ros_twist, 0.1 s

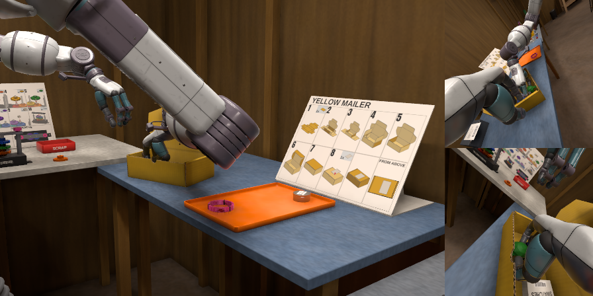R 623 23 21, 10 4 -99, 33 94 7, 20, tips 24 30 133, 26 86 135, 8 56 78. L 619 195 174, 12 -17 -98, -1 98 -17, 20, tips 21 -38 153, 30 -78 154, 6 -78 154. Base. Camera -427 -907 362, 83 53 -19, 54 -84 0

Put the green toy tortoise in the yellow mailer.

right_twist: {linear: {x: 0.004, y: 0.002, z: -0.042}, angular: {x: 0.02, y: -0.01, z: 0.00}}
right_gripper: {position: 0.005}
right_thumb: {thumb_x: 0.000, thumb_y: 0.000, thumb_z: 0.000}
right_index: {index_x: 0.000, index_y: 0.000, index_z: 0.000}
right_middle: {middle_x: 0.000, middle_y: 0.000, middle_z: 0.000}
left_twist: {linear: {x: 0.000, y: 0.000, z: 0.000}, angular: {x: 0.00, y: 0.00, z: 0.00}}
left_gripper: {position: 0.020}
left_thumb: {thumb_x: 0.000, thumb_y: 0.000, thumb_z: 0.000}
left_index: {index_x: 0.000, index_y: 0.000, index_z: 0.000}
left_middle: {middle_x: 0.000, middle_y: 0.000, middle_z: 0.000}
cmd_vel: {linear: {x: 0.000, y: 0.000}, angular: {z: 0.00}}
